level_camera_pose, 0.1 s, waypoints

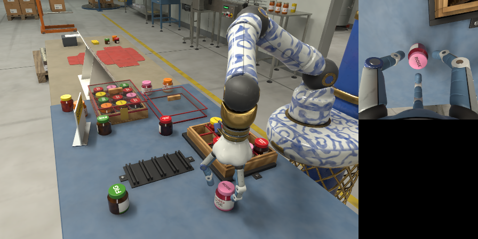R 130 472 502, 0 100 1, 97 1 -25, 65, tips 0 -40 147, 36 20 147, -35 20 147. Base. Camera 545, 1 49 87, 100 -2 0
R532618376500600501597501475065t500500500i500500500m500500500 B500500500

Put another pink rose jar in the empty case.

R532620376499600501597501476058t500505498i493496498m507496498
